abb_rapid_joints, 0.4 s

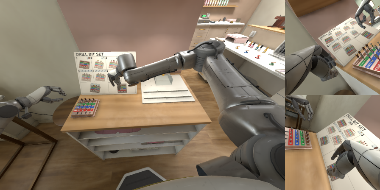R joints 87 44 -86 114 49 -55 70, 642 35 114, 6 4 -100, 82 56 8, 19, tips 14 26 134, 17 76 135, 6 48 80, -10 43 71. L joints 13 56 -3 109 81 -40 -20, 669 382 76, 47 -33 -82, -67 47 -57, 15, tips 16 -35 134, 24 -66 136, 6 -66 135, -11 -67 131. Torso joints 637. Base. Head -14 45. Camera 134 -18 518, 68 -17 -71, -24 -97 0
T_ROB_R: MoveAbsJ [86.8,43.9,-86.2,114.1,49.3,-55.3,69.9], vmax, fine, tool0;
T_ROB_R: g_MoveTo 19.5;
T_ROB_R: Set_thumb [14.5,25.9,134.3];
T_ROB_R: Set_index [16.7,75.6,135.5];
T_ROB_R: Set_middle [6.3,47.5,80.1];
T_ROB_R: Set_ring [-10.4,43.4,71.2];
T_ROB_L: MoveAbsJ [13.3,56.1,-2.7,108.7,81.0,-40.1,-19.6], vmax, fine, tool0;
T_ROB_L: g_MoveTo 14.6;
T_ROB_L: Set_thumb [16.0,-35.2,134.1];
T_ROB_L: Set_index [24.4,-65.8,135.6];
T_ROB_L: Set_middle [6.4,-66.1,135.4];
T_ROB_L: Set_ring [-11.1,-66.9,131.3];
Set_torso [636.6];
Set_base [0.0,0.0,0.0];
Set_head [-14.0,45.0];

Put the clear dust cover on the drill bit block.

T_ROB_R: MoveAbsJ [84.3,58.7,-87.0,121.2,52.1,-49.5,62.9], vmax, fine, tool0;
T_ROB_R: g_MoveTo 19.6;
T_ROB_R: Set_thumb [14.0,25.9,134.3];
T_ROB_R: Set_index [16.2,75.1,135.4];
T_ROB_R: Set_middle [6.2,47.4,79.9];
T_ROB_R: Set_ring [-10.4,43.4,70.7];
T_ROB_L: MoveAbsJ [13.3,56.2,-2.7,108.7,81.0,-40.1,-19.4], vmax, fine, tool0;
T_ROB_L: g_MoveTo 14.3;
T_ROB_L: Set_thumb [15.5,-34.6,134.9];
T_ROB_L: Set_index [24.4,-66.0,135.6];
T_ROB_L: Set_middle [6.3,-66.1,135.9];
T_ROB_L: Set_ring [-11.2,-67.7,131.4];
Set_torso [635.2];
Set_head [-13.9,44.9];
